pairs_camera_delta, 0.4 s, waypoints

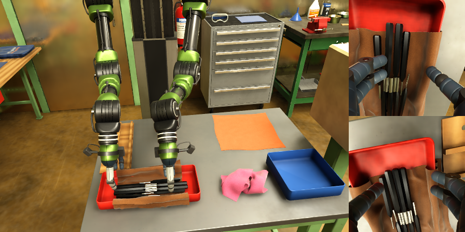R -200 205 886, 3 79 62, -1 -62 79, 68, tips 0 -43 146, 12 43 147, -12 42 147. L -14 213 859, 4 88 47, 9 47 -88, 56, tips 0 37 146, 12 -36 147, -12 -37 147. Base. Camera 1560, -4 -84 -54

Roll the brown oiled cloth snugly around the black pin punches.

R: position x=+15 y=+14 z=-24 rotation rx=-3.5 ry=+0.1 rz=+0.1 grip=-6 thumb thumb_x=+0 thumb_y=+2 thumb_z=+0 index index_x=+0 index_y=-4 index_z=+0 middle middle_x=+0 middle_y=-3 middle_z=+0 | L: position x=+2 y=+10 z=-19 rotation rx=-2.4 ry=+0.0 rz=-0.2 grip=-7 thumb thumb_x=+0 thumb_y=-3 thumb_z=+0 index index_x=+0 index_y=+3 index_z=+0 middle middle_x=+0 middle_y=+3 middle_z=+0 | base forward=+0 left=+0 turn_left=+0.0
